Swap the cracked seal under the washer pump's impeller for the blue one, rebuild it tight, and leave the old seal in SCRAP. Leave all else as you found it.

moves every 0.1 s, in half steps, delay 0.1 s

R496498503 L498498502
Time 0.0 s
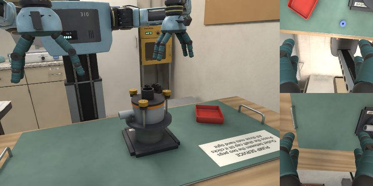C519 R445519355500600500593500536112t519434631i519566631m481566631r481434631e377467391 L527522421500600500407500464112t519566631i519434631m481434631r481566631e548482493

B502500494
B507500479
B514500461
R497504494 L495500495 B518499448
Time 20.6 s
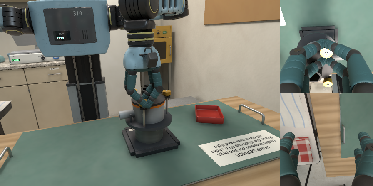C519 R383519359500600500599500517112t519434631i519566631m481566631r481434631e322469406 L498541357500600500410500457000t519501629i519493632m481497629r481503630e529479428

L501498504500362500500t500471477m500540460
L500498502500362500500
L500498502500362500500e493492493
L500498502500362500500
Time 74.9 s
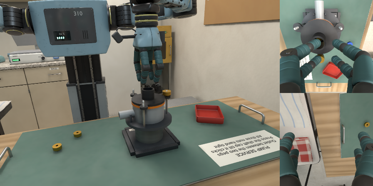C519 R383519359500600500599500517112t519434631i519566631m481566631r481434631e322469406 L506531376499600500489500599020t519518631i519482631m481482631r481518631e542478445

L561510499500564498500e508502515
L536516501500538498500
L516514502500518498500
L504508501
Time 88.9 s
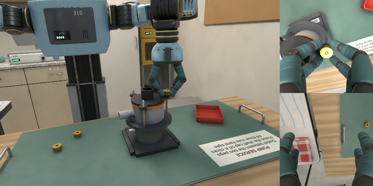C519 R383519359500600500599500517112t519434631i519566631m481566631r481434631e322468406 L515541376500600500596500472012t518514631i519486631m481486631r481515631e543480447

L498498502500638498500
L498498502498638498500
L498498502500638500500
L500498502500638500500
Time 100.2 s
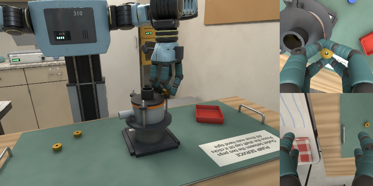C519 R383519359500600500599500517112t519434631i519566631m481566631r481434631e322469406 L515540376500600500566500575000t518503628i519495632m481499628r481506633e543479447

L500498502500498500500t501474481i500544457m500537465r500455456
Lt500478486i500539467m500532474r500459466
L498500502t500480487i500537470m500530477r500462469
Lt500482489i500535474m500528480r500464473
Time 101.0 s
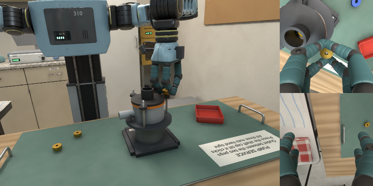C519 R383519359500600500599500517112t519434631i519566631m481566631r481434631e322469406 L515540376500600500564500577000t519502628i519495632m481498629r481507633e543479447

L498480502t500493497i500520489m500514493r500478488
L499476504i500518490m500513494r500480489
L499474504t500494497i500517490m500512493
L500474502t500494498i500517491m500512494r500481490
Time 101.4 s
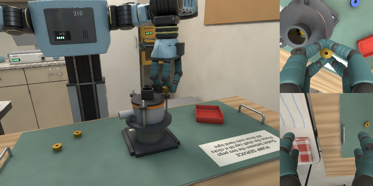C519 R383519359500600500599500517112t519434631i519566631m481566631r481434631e322469406 L515537376500600500564500577000t519503629i519495632m481497630r481507633e543478447

L500480502i500516491
Lt500494498m500511495r500482490
hold
L498498502i500515492
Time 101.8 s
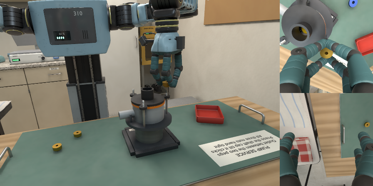C519 R383519359500600500599500517112t519434631i519566631m481566631r481434631e322469406 L515534376500600500564500577000t519503630i519496631m481497630r481507633e543478447

hold
hold
hold
L505486509500512500500t500494497i500513493r500483491
L517476518500528500500m500510495
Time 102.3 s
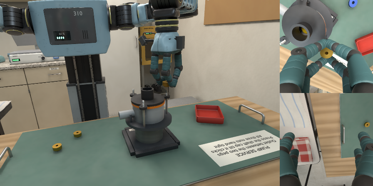C519 R383519359500600500599500517112t519434631i519566631m481566631r481434631e322469406 L515534376500600500565500576000t519504630i519496631m481497630r481507633e543478447

L536478537500560500500r500484492e516492538
L555492554500590500500t500495498i500512494
L569514569500614500500t500494497i500514493m500511495r500483491
L576534576500624500500t500493497i500515492m500512494r500481490
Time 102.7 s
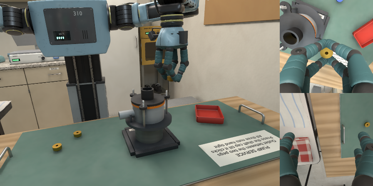C519 R382519359500600500599500517112t519434631i519566631m481566631r481434631e322469406 L522531382500600500589500546000t519504630i519496631m481497630r481507633e547478457

L578548577502630500500t499491496i500517491m500514493r500480489
L578556577502632498500
L576558576502634498500i500516491
L576558578500634498500t500492496
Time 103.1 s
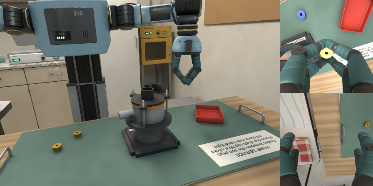C519 R383519359500600500599500517112t519434631i519566631m481566631r481434631e322469406 L536540395500600500595500470000t519504630i519496631m481497629r481507633e550483473

L576558578500634498500
L578558577500634498500
L576558578500634498500
L578558577500632498500
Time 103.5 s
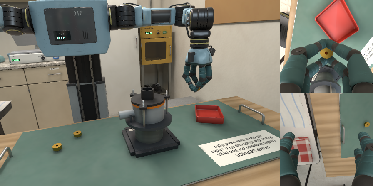C519 R383519359500600500599500517112t519434631i519566631m481566631r481434631e322469406 L549551408499600500544500410000t519504630i519496631m481497629r481507633e550485486

L578558577500632498500e488510552
L576558576500632498500e487514546
L571556572500626498500
L565554567500616498500
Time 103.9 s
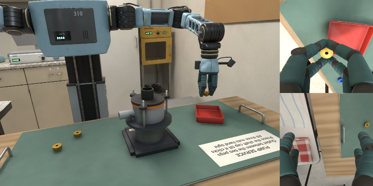C519 R383519359500600500599500517112t519434631i519566631m481566631r481434631e322469406 L563561422499600500467499406000t519504630i519496631m481497629r481507633e548487495

L550554553502590498500
L534552537500564498500
L517544520500534498500
L505534509m500513493
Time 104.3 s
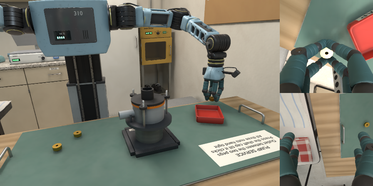C519 R383519359500600500599500517112t519434631i519566631m481566631r481434631e322469406 L572571430500600500425500434000t519504630i519496631m481497629r481507633e547487497

L500518502500504500500t500497498i500509494m500507496r500487492
L496508501t500507500i500496498m500494500r500500497
Lt500513501i500487500m500486501r500510498
Lt500514502i500484502m500487502r500511500
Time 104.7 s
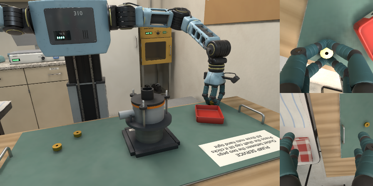C519 R383519359500600500599500517112t519434631i519566631m481566631r481434631e322469406 L573575431499600500422500437000t519507630i519496629m481494630r481507631e548487496

Li500485501m500489501
Li500489501m500493501r500508501
Lt500503500i500492500m500495500r500506500
Lr500505500
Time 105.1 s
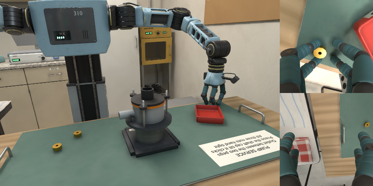C519 R383519359500600500599500517112t519434631i519566631m481566631r481434631e322469406 L572575431499600500422500437021t519518631i519480631m481482631r481517631e548487496

Li500497500m500497500
Lt500497499i500503499m500504499r500496499
Lt500493498i500511497m500511497r500488497
L500500502t500489497i500517495m500517495r500482494
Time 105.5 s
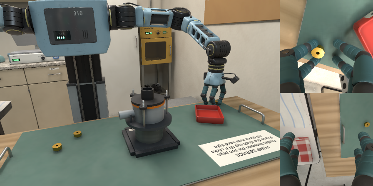C519 R383519359500600500599500517112t519434631i519566631m481566631r481434631e322469406 L572575431499600500422500437024t519519631i519478631m481480631r481520631e548487496

Lt500491497i500515495m500514495
Lt500505502i500496503m500493503r500507503
Li500489505m500488504
Lt500508503i500487506
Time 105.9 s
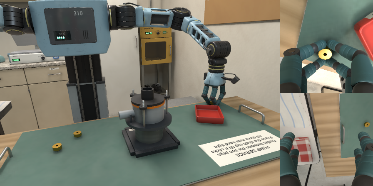C519 R383519359500600500599500517112t519434631i519566631m481566631r481434631e322469406 L573575431499600500422500437007t519512629i519489629m481489629r481510629e548487496

Lt500505501i500490503m500493502
Lt500502500i500492502m500495501r500503500
L498502502m500497501
Li500494501
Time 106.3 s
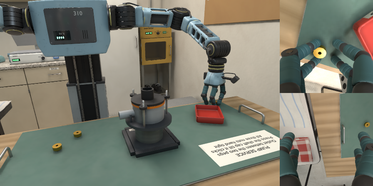C519 R382519359500600500599500517112t519434631i519566631m481566631r481434631e322469406 L572575431500600500422500437020t519518631i519482631m481481631r481517631e548487496

hold
L501500504
L501496504m500500501
L501490504i500497501m500501500
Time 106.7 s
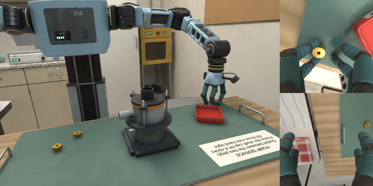C519 R383519359500600500599500517112t519434631i519566631m481566631r481434631e322469406 L572575431500600500422500437023t519518631i519479632m481480632r481518631e548487496

L498482502i500499500
L498474500i500501500
L496468501i500503499m500501499
L498474502i500504499
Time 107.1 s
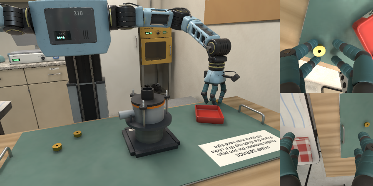C519 R383519359500600500599500517112t519434631i519566631m481566631r481434631e322469406 L573572431499600500422500437025t519518631i519477632m481481632r481518631e547487497

L498484502i500504499
Lm500501500
hold
hold
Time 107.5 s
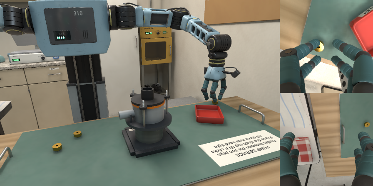C519 R383519359500600500599500517112t519434631i519566631m481566631r481434631e322469406 L573569431499600500422500437021t519518631i519482631m481482631r481518631e547487498

hold
hold
L496498501
L496498499
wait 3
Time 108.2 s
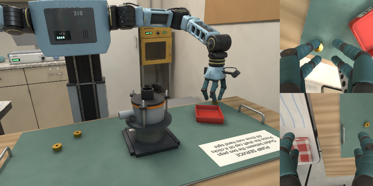C519 R383519359500600500599500517112t519434631i519566631m481566631r481434631e322469406 L572569430499600500422500437020t519518631i519482631m481482631r481518631e547487498

L491480497t500507500i500494500m500493500r500507500
L482462491500500498500
L459448472500498498500
L438444453500496500500i500497500
L420440435500496500500
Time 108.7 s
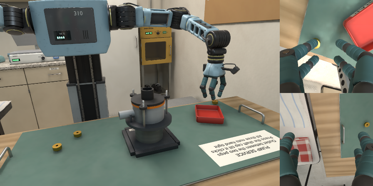C519 R383519359500600500599500517112t519434631i519566631m481566631r481434631e322469406 L568563427500600500423500437032t519525631i519476631m481476631r481524631e547486498

L412438428500496500500
L408438427500496500500
L406438427500496500500
L406438427500496502500
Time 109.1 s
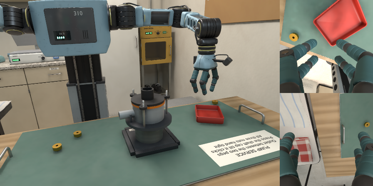C519 R383519359500600500599500517112t519434631i519566631m481566631r481434631e322469406 L553552415501600500424501435034t519525631i519475631m481475631r481525631e549485489

L406438427500496502500
L406438427500494502500
Re500500500 L406438427e499478411
L406438427498496500500
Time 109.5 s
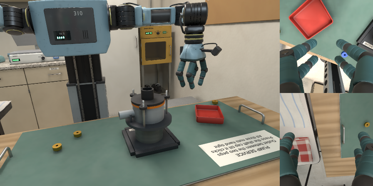C519 R383519359500600500599500517112t519434631i519566631m481566631r481434631e322469406 L537542402500600501426501432034t519525631i519475631m481475631r481525631e550483475

L408440425498496500500
L406450425498494500500
L401460422
L402472424500496500500
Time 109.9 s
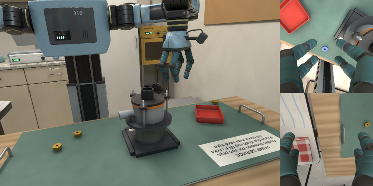C519 R383519359500600500599500517112t519434631i519566631m481566631r481434631e322468406 L521532388501600500428500430034t519525631i519475631m481475631r481525631e547478457

L406480427500496500500
L416490436498496502500
L429496448498496502500e459488431
L455510466e471496454
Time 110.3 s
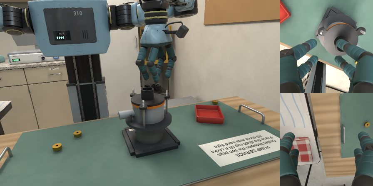C519 R382519359500600500599500517112t519434631i519566631m481566631r481434631e322468406 L505529375500600501430501429034t519525631i519475631m481475631r481525631e540476441

L477520483e484500476
hold
L500510502
hold
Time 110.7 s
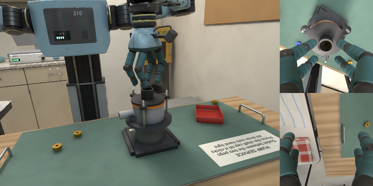C519 R382519359500600500599500517112t519434631i519566631m481566631r481434631e322468406 L500531371500600501431500428034t519525631i519475631m481475631r481525631e538476438

hold
hold
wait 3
L502498502
hold
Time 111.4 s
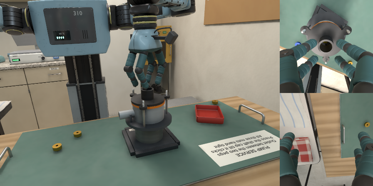C519 R383519359500600500599500517112t519434631i519566631m481566631r481434631e322468406 L501532372500600500431500428034t519525631i519475631m481475631r481525631e538476439

hold
hold
L501516504
L501530504
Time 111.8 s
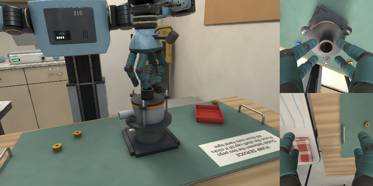C519 R382519359500600500599500517112t519434631i519566631m481566631r481434631e322468406 L501532371500600500431500428034t519525631i519475631m481475631r481525631e538476439

L501536504500498500500
L501530504
L498524502
L498516502t500496500i500505500m500505500r500495500
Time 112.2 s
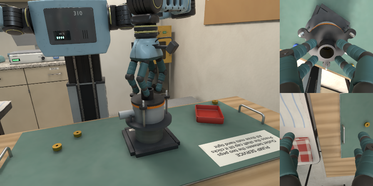C519 R383519359500600500599500517112t519434631i519566631m481566631r481434631e322468406 L501538372500600500431500427034t519525631i519475631m481475631r481525631e538478439

L498512502
Lt500496500i500505500m500505500
L500504502t500496500i500506500m500505500r500495500
L500502502t500496500i500505500m500505500r500496500
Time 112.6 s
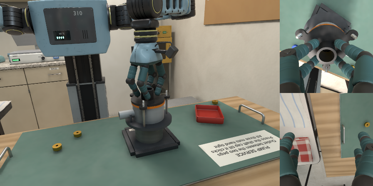C519 R382519359500600500599500517112t519434631i519566631m481566631r481434631e322468406 L501540372500600500431500427024t519521631i519481631m481481631r481520631e538479439

Lt500496500i500505500m500505500r500496500
Lt500496500i500505500m500505500r500496500
Lt500496500i500505500m500502500r500495500
Lt500496500i500501500m500500499r500501500
Lt500498499i500506498m500507498r500494498
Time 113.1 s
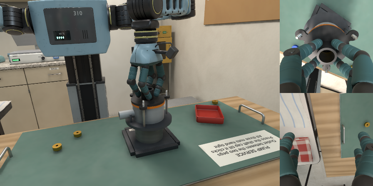C519 R382519359500600500599500517112t519434631i519566631m481566631r481434631e322468406 L501540372500600500431500427013t519515631i519486632m481485631r481516631e538479439

L500498502t500494498i500512495m500513495r500489496
L500494502t500494497i500513494m500514495r500488495
L498490502i500511495m500511496r500489496
L498484502
L498478502i500510496
L500474502
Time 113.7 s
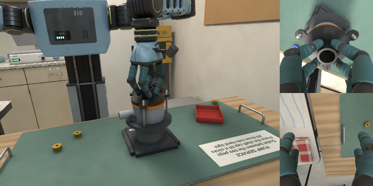C519 R383519359500600500599500517112t519434631i519566631m481566631r481434631e322468406 L501539372500600500431500427011t519515630i519487631m481487631r481516631e538478439

L500472502
L498474502
L498476502
Li500511496m500511496r500488496
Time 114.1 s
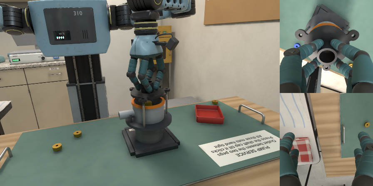C519 R382519359500600500599500517112t519434631i519566631m481566631r481434631e322468406 L501534372500600500431500427011t519515630i519487631m481487631r481516631e538477439

Lt500493498i500512495m500513495r500486495
L500496502t500492497i500514494m500514494r500485494
Li500515494m500515494r500484494
Lt499492497
L496498503r500484493
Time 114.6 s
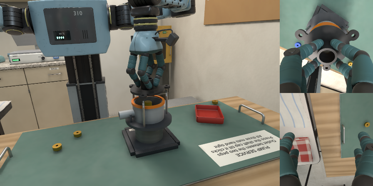C519 R383519359500600500599500517112t519434631i519566631m481566631r481434631e322468406 L501533372500600500431500427011t519514630i519488631m481487631r481515631e538477439

L484494500
L465490495
L437490487
L412494479
